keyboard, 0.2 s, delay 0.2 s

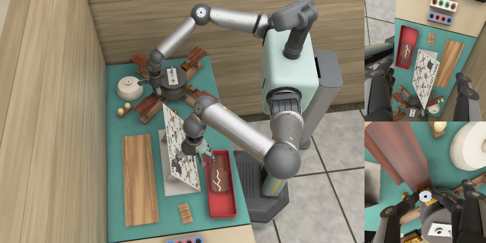R -155 1415 1152, -4 100 8, -46 -9 88, 21, tips 0 -20 144, 23 81 144, 0 19 146, -23 78 145. L 37 1123 578, 0 100 0, -96 0 -26, 126, tips 0 76 145, 23 -74 147, 0 -74 147, -23 -74 147. Base. Camera 1565, 0 83 56, 100 0 0

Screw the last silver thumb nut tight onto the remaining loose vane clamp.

R> d1 s1 e24 j1 x15
